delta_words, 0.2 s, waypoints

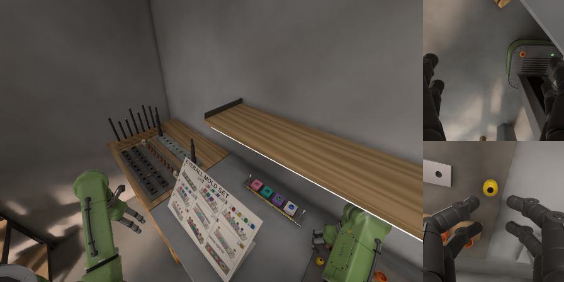R 437 676 211, 0 100 1, -84 0 54, 31, tips 18 -23 147, 18 24 147, -18 23 147, -18 -23 147. L -354 613 277, 0 100 0, 100 0 -7, 126, tips 18 74 147, 18 -74 147, -18 -74 147, -18 74 147. Base. Camera 751, 0 59 81, 100 0 0

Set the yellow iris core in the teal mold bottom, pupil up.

R right 2 near 6 cw 2 open 1t500500500i500500500m500499500r500500500 L right 0 tipaway 0 B500500500
